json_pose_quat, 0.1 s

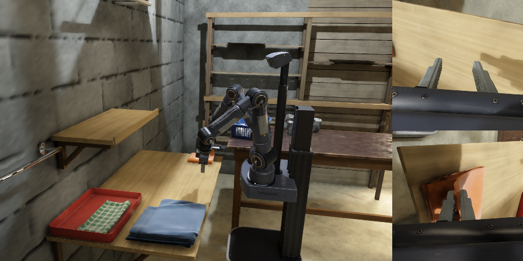R 390 -215 66, -2 69 -73, -2 73 69, 8. L 379 275 131, 10 -42 -90, -2 91 -42, 50. Base. Camera 172 1816 770, 15 -95 -27, -99 -17 2
{"right": {"position": [0.390, -0.215, 0.066], "rotation": [0.006, 0.013, -0.929, -0.370], "gripper": 0.008}, "left": {"position": [0.379, 0.275, 0.131], "rotation": [0.045, -0.020, 0.975, -0.214], "gripper": 0.050}, "base": [0.000, 0.000, 0.000]}

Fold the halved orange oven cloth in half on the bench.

{"right": {"position": [0.390, -0.219, 0.056], "rotation": [0.006, 0.014, -0.922, -0.387], "gripper": 0.007}}
